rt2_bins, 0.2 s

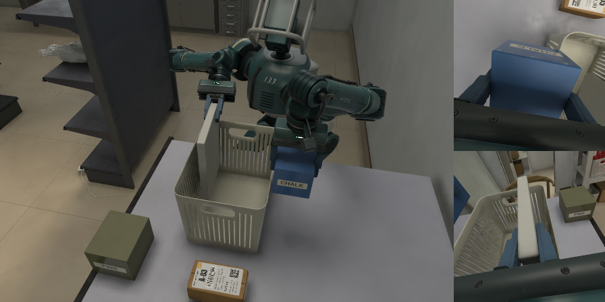R 451 205 1002, 61 70 -36, 75 -66 0, 22. L 400 508 1018, 3 3 -100, 69 -72 0, 89. Camera 827 903 1567, -39 -64 -66, -85 53 -1

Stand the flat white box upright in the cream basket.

0 129 125 103 128 127 121 229 141 97 138 136 119 130 63
